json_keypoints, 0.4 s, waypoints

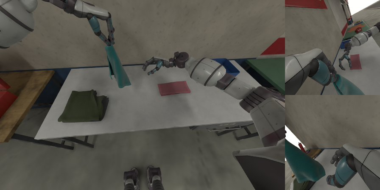R 716 -99 1013, -38 81 -44, 91 42 0, 45, tips 21 25 153, 30 90 155, 6 90 154. L 672 105 1255, 3 -20 -98, -54 82 -18, 0, tips 23 -44 154, 30 -64 155, 5 -56 152. Base. Head -6 54. Camera 156 -7 1487, 58 -6 -81, -10 -100 0
{"right": {"points": [762.0, -197.0, 1065.9, 687.1, -113.1, 1013.0, 745.7, -85.8, 1012.8], "thumb": [21.2, 25.4, 153.1], "index": [30.1, 90.5, 154.8], "middle": [5.5, 90.4, 154.5]}, "left": {"points": [669.1, 129.0, 1373.0, 666.9, 113.3, 1253.6, 677.7, 96.9, 1257.3], "thumb": [22.6, -44.2, 154.2], "index": [29.6, -63.6, 155.2], "middle": [5.3, -56.3, 152.1]}, "base": [0.0, 0.0, 0.000], "head": [-0.100, 0.951]}

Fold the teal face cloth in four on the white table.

{"right": {"points": [762.0, -197.2, 1065.9, 686.9, -113.4, 1013.0, 745.8, -86.0, 1012.8], "thumb": [21.4, 25.6, 153.2], "middle": [5.6, 89.6, 154.4]}, "left": {"points": [668.9, 130.5, 1374.1, 666.2, 112.1, 1255.1, 678.6, 96.9, 1258.8], "thumb": [26.4, -86.0, 135.2], "index": [28.5, -36.4, 142.3], "middle": [6.7, -49.8, 147.9]}, "base": [0.0, -0.2, 0.000], "head": [-0.097, 0.949]}
